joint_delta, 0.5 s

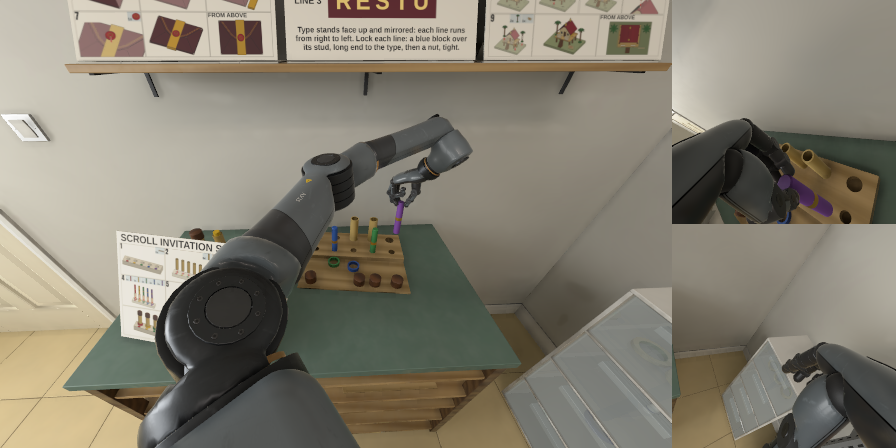R joints 74 83 -41 124 81 -89 59, 544 -205 431, 0 0 -100, 100 0 0, 96, tips 17 -13 122, 29 106 123, 6 107 125, -18 107 121. L joints 80 56 -64 46 -129 107 -78, 662 431 251, 0 0 -100, 24 -97 0, 13, tips 17 -32 123, 25 -61 124, 6 -60 124, -13 -42 57. Torso joints 666. Base. Head 52 37. Camera 104 68 635, 49 63 -60, 79 -62 0

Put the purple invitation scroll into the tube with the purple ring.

R499502501500501501499500 L448704517708569532515488t502479493i499512496m500511495r500499499 B500500500
